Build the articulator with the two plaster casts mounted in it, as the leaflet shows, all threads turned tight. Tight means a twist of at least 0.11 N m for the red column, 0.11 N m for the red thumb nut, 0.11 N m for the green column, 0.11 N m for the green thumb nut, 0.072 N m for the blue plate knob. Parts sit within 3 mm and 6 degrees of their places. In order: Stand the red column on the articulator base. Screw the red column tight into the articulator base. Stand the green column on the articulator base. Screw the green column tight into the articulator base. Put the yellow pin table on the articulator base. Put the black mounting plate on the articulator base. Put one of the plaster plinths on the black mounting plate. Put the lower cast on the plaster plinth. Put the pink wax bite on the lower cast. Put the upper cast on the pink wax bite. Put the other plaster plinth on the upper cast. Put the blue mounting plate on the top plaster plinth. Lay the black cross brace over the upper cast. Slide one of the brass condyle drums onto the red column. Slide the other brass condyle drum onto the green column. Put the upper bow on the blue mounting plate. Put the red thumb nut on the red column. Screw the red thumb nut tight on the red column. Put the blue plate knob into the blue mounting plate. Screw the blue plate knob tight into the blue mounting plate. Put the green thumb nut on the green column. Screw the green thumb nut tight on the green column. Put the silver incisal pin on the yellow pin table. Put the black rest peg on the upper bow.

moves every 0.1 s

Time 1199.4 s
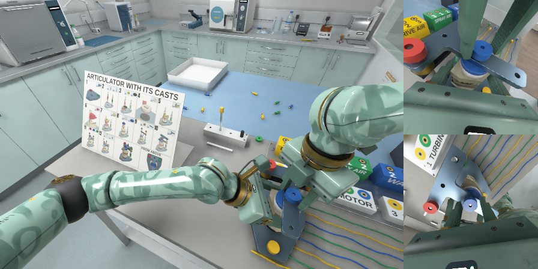C542 R552590298499600500543500410041e615508275 L551604298586551499498500400077e433584294 E500542

R500500500500465500500
R499500499500450501500
R499499499500446501500
R500499500500444500500
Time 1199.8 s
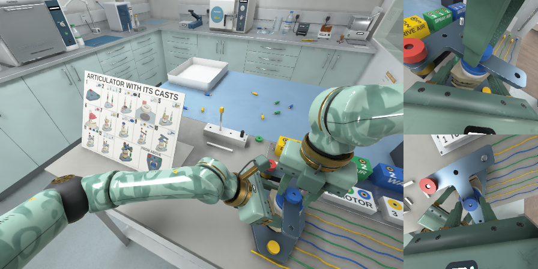C542 R551590298499600500589500455041e617514276 L551604298586551499498500400077e433584294 E500542

R500500500500444500500
R500500499500445501500
R500500499500445501500
R500500499500457501500
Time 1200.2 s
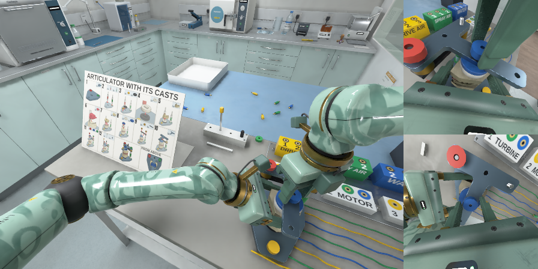C542 R552590298499600500593501538041e619520277 L551604298586551499498500400077e433584294 E500542

R500500499500479500500
hold
hold
R500499500500501500485
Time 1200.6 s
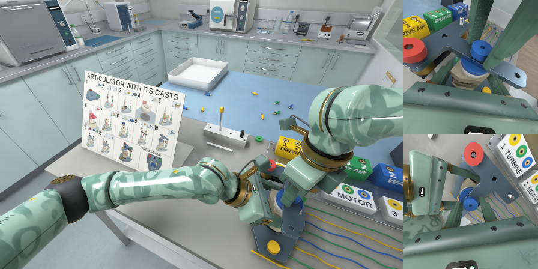C542 R552590298500600499584501554041e619521277 L551604298586551499498500400077e433584294 E500542

hold
hold
hold
R500500500500503500500
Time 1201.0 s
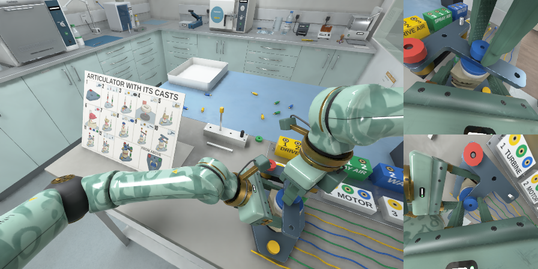C542 R552590298500600499584501554031e619521277 L551604298586551499498500400077e433584294 E500542

R500500500500520500492
R500500499500538500500
R500499499500546499500
R500499499500547499500
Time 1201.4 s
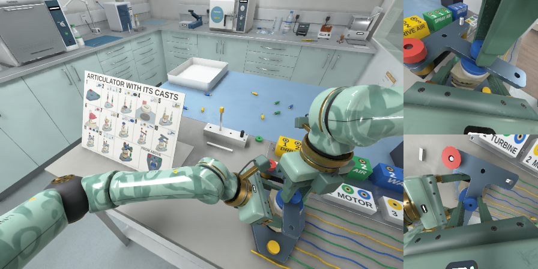C542 R552590298500600500600500510031e618518277 L551604298586551499498500400077e433584294 E500542

R500499500500547500500
R500499500500547500490
R500500500500547499500
R500500499500544499500
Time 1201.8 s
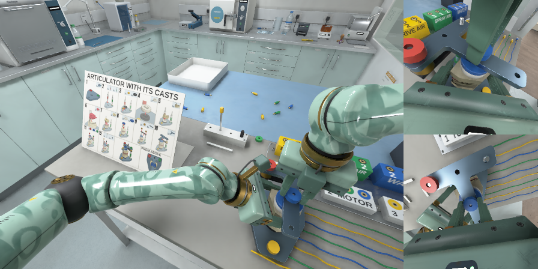C542 R551590298499600500581500442030e617513276 L551604298586551499498500400077e433584294 E500542

R500499499500527499500
R501499499500510500500
hold
hold
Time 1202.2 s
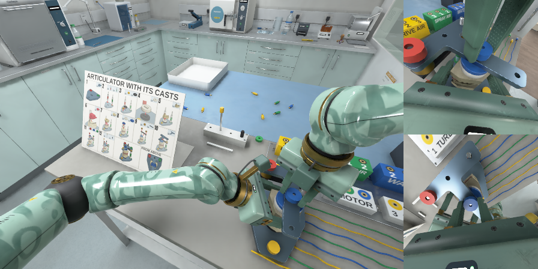C542 R551590298499600500565501424031e616511275 L552604298586551499498500400077e433584294 E500542

R501499500500500499510 L500499500500499500512
hold
hold
R500500499
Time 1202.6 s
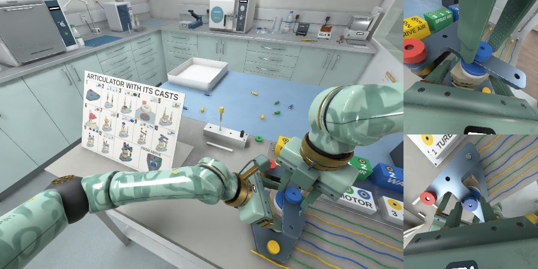C542 R552590298500600500565500424041e616510275 L551604298586551499499500400089e433585294 E500542

hold
hold
L500500499
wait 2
R500491500 L492495500
R503482500 L483490500
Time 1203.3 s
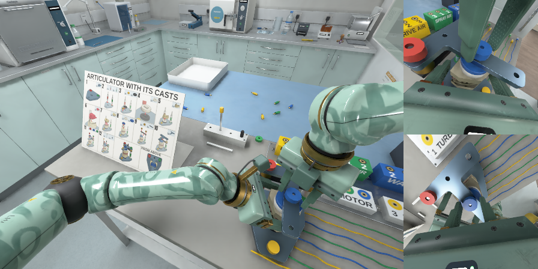C542 R552588298500600500565500424041e616510275 L550603298586551499499500400089e431584294 E500542

R516476498 L469482501
R531473497 L461474501
R538476497 L472465500500501500500
R538483498e527521468 L489461500
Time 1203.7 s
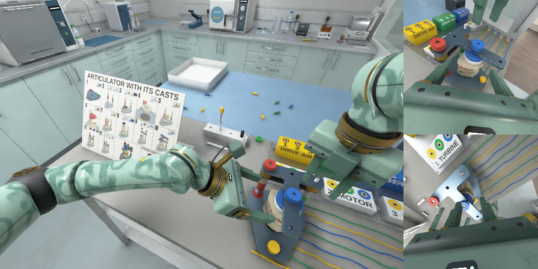C542 R563578297499600500565501424041e625510262 L537592298586550499499500400089e419577295 E500542

R529490499 L498469500
R518494499 L501480500
R508496499 L500490500
Re502504499 L500496499
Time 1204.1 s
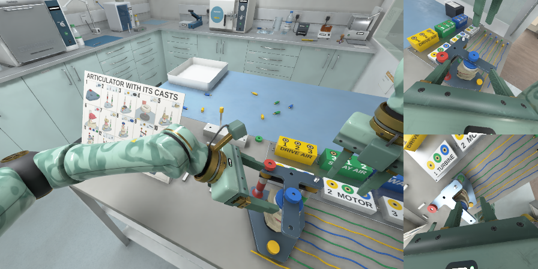C542 R572574297499600500565500424041e631516254 L536583298586551499498500400089e419570298 E500542

hold
hold
hold
hold
R500498499 L500498499
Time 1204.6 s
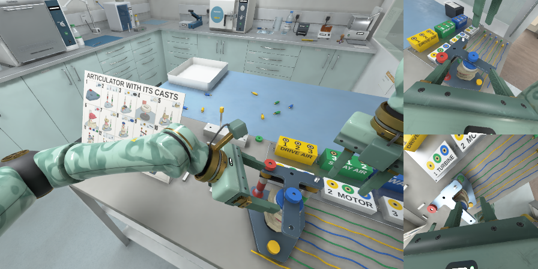C542 R572574297500600500565500424041e631517255 L536582298586551499498500400089e419570298 E500542

R500492499e501496500 L500492499e499490498
R500483499e501489499 L500483499e498477497
R500477499e500483498 L500477499e498470497
R500474499e500481498 L499474499e498469499
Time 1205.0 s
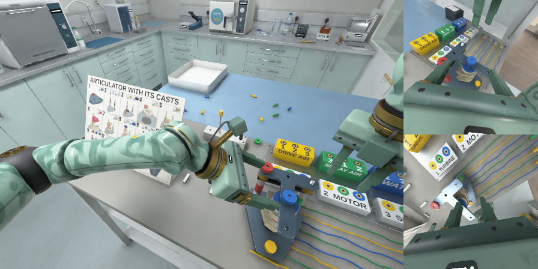C542 R572574298500600500565500424041e631518256 L537582300586551499498500400089e418568300 E500542

R499475500e499481498 L499475500e498471499
R499481500e500483499 L500481500e499477497
R500482500e500483499 L500481500e499477497
R500480500e500483499 L500480500e499476497
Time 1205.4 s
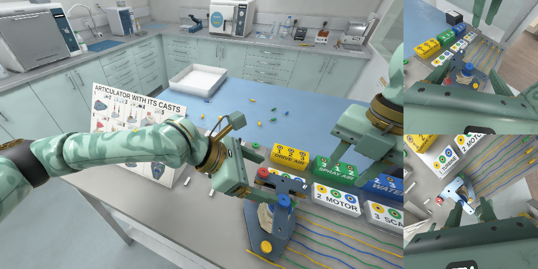C542 R572573301500600499565500424041e631519258 L536580302586551499498500400089e418565301 E500542

R500480500e500483499 L500481500e499477497
R500486500e500485500 L500486500e499480496
R500492500 L500493500e499487497
R500498500 Le499496499
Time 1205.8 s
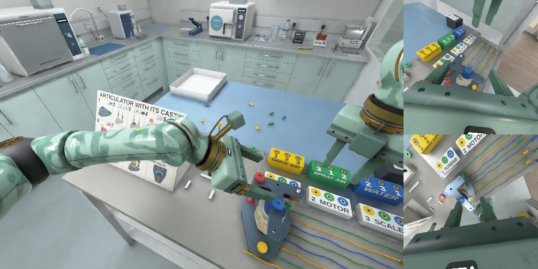C542 R572575303500600499565500424041e631521260 L537583304586551499498500400089e418564302 E500542

hold
hold
hold
hold
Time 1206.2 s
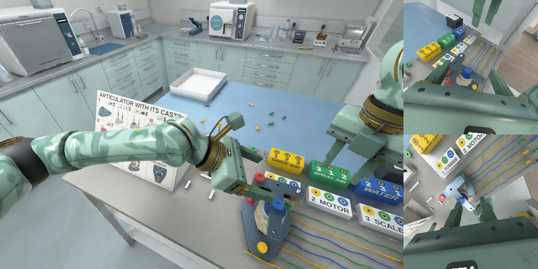C542 R572575303500600499565500424041e631521260 L537583304586551499498500400089e418564301 E500542

B500500496
B500500488
L500499500 B500500478
B500500468
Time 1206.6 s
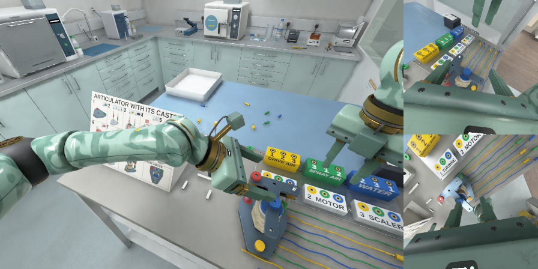C542 R572575303500600499565500424041e631521260 L537582304586551499498500400089e418564301 E500542

B500500458
B499500449
B499499441
B500499434
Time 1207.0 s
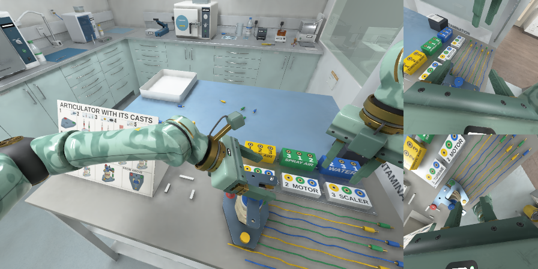C542 R572575303500600499565500424041e631521260 L537582304586551499498500400089e418564301 E500542

R500500499 B500500430
B499500427
B499500423
B499500421
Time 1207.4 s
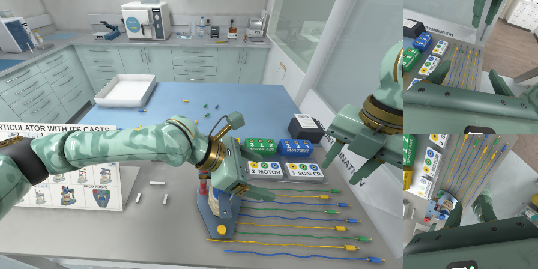C542 R572575303500600499565500424041e631521260 L537582304586551499498500400089e418564301 E500542

B500499423
B500499424
B499500427
B499500432
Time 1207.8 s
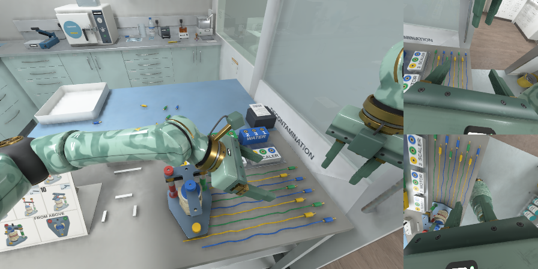C542 R572575303500600499565500424041e630521260 L536582304586551499498500400089e418564301 E500542

B500500439
B500500446
B500500454
B500499463
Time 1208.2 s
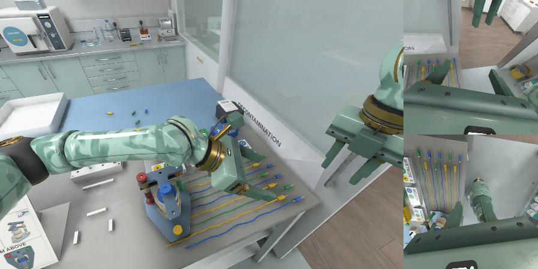C542 R572575303500600500565500424041e630521260 L536582304586551499498500400089e418564301 E500542

B499499473
B499500483
hold
hold
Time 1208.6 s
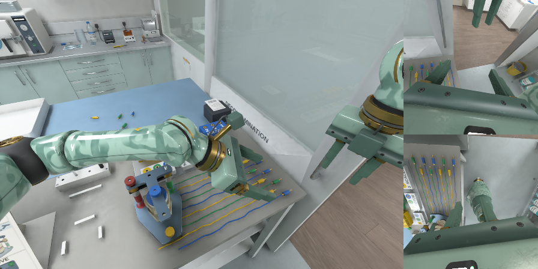C542 R572575303500600500565500424041e630521260 L536582304586551499498500400089e418564302 E500542

hold
hold
hold
hold
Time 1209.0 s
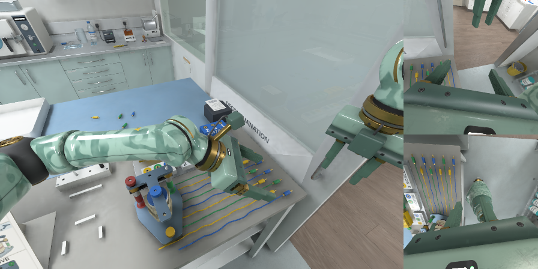C542 R572575303500600500565500424041e630521260 L536582304586551499498500400089e418564302 E500542

hold
L492502504499499501461
L483506509497497503500
L469511517495494506500
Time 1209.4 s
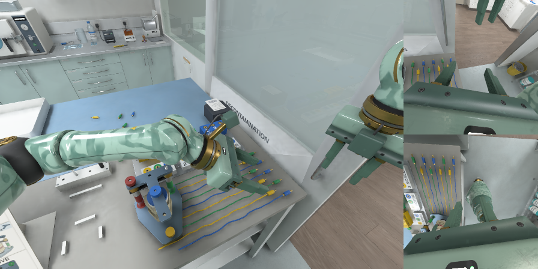C542 R572575303500600500565500424041e630521260 L533584306585553499501498400052e415563301 E500542

L456515524492492508500
L449518529490489509500
L448519530490487511500
L446519530490484512500
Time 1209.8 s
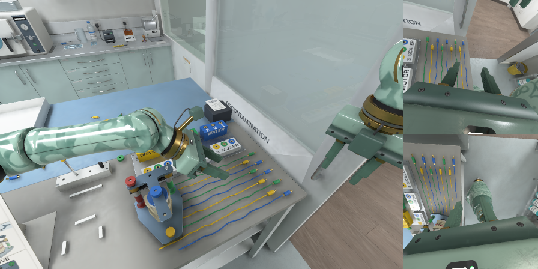C542 R572575303500600500565500424041e631521260 L512591318577564505518486403050e401559295 E500542

L446519530489483512500
L445519531489481512500
L446519531490480512500
L445519531491478513500
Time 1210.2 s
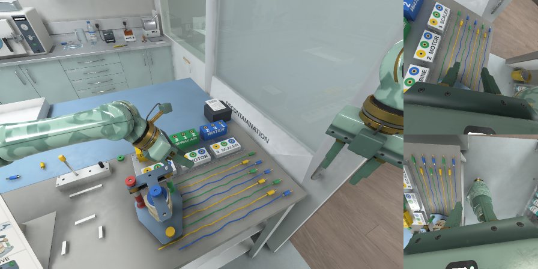C542 R572575303500600500565500424041e631521260 L488600332561578513548477415050e392554290 E500542

L446519530493477512500
L445518531494476511500
L444518531495475511500
L445518531497475510500
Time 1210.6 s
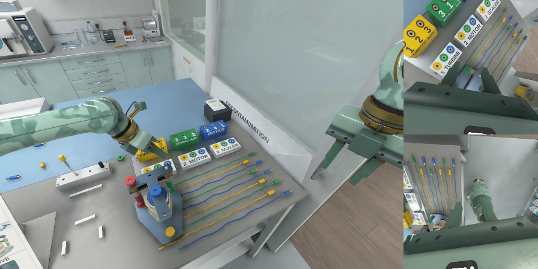C542 R572575303500600500565500424041e631521260 L464608346541588523578480441050e387551287 E500542

L445518531498475509500
L445517530499475509500e499496500
L445517530500476508500
L446517531502477507500
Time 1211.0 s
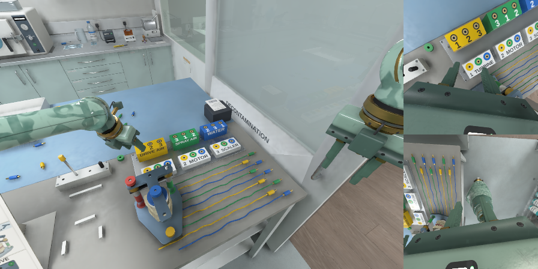C542 R572574303500600500565500424041e630521260 L440616360519593532596490474050e386550286 E500542

L446519530503478506500
L449523528504479505500
L454528526505481505500
L464533520505485504500
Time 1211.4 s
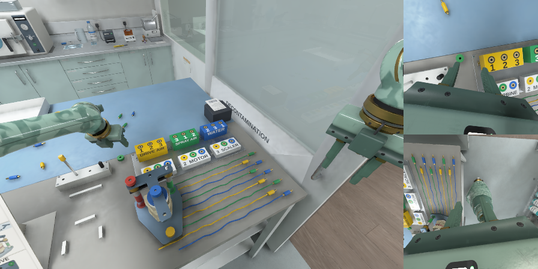C542 R572574303500600500565500424041e631521260 L417626372500592540600498506050e389555288 E500542

L477536513504489503500
L489529507503493502500
L498519502
L501509500
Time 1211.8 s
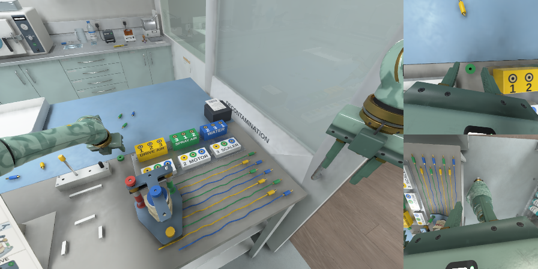C542 R572574303500600500565500424041e631521260 L410638376493590543598500518050e393561289 E500542

hold
hold
hold
hold
L502505500
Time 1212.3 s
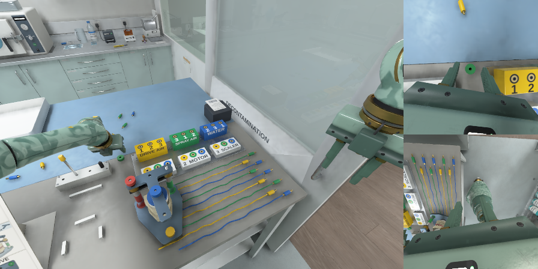C542 R572574303500600500565500424041e630521260 L410639376493590543598500517050e394562289 E500542

L503511501e507503504
L502517501
L502519501501500501500
L501516500
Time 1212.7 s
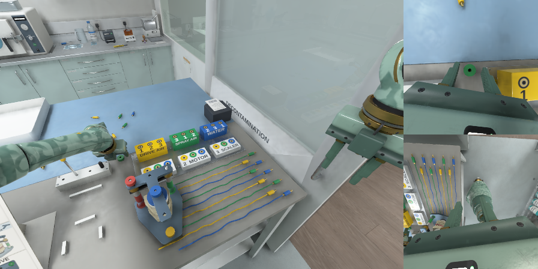C542 R572575303500600499565500424041e630521260 L411647377492590543598501517050e397565291 E500542

L501510499
L500504499
L500501499
hold
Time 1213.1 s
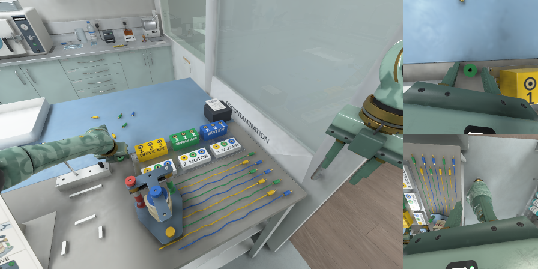C542 R572575303500600500565500424041e631521260 L411649377492590544598501517050e398567291 E500542

L500499500500500500471
hold
hold
hold
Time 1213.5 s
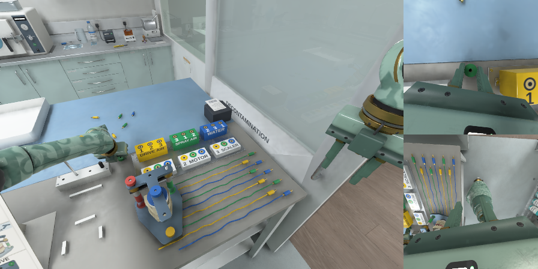C542 R572575303500600500565500424041e631521260 L411649377492590543598501517027e398567291 E500542

hold
L500500500500500500492
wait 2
L500491499
L503481497
L515471490500503499500
